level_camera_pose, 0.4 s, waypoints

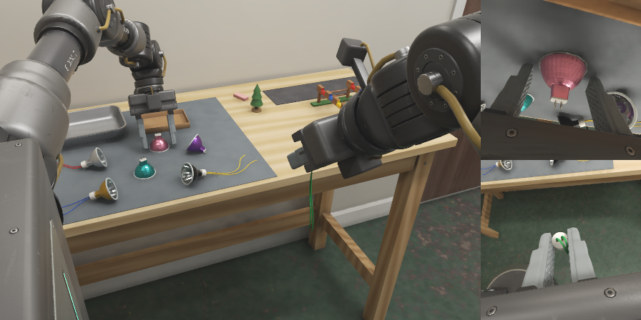R 87 317 483, -37 70 61, 85 0 52, 16. L -194 565 924, 16 87 -47, 95 0 32, 59. Camera 584, 1 55 83, 100 -1 0
R522579371463570561585500552016 L452641481516587453595500532059

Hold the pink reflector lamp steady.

R522579371463570561585500552000 L451642482516587453595500532059
